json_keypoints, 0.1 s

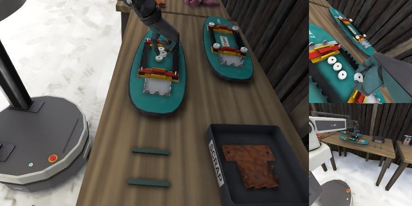R 719 -29 950, -1 -1 -100, 96 26 -1, 20, tips 15 28 122, 24 62 123, 6 63 123, -8 29 64, -17 31 56. Base. Camera 705 -640 1338, 1 68 -73, 99 10 10
{"arm": {"points": [719.4, -28.1, 1070.2, 699.7, -34.2, 950.3, 737.9, -23.7, 950.1], "thumb": [15.3, 28.2, 121.8], "index": [23.5, 62.1, 122.7], "middle": [6.1, 63.4, 123.0], "ring": [-8.0, 28.6, 64.4], "little": [-17.1, 30.8, 56.4]}, "base": [0.0, 0.0, 0.000]}

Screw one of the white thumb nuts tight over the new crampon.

{"arm": {"points": [731.3, -41.7, 1072.4, 720.9, -49.0, 952.4, 741.1, -34.4, 952.3], "thumb": [16.4, 42.1, 117.8], "index": [22.6, 57.1, 121.7], "middle": [6.2, 54.4, 119.9], "ring": [-8.5, 28.9, 63.8], "little": [-16.6, 30.7, 56.6]}, "base": [0.1, 0.0, 0.000]}
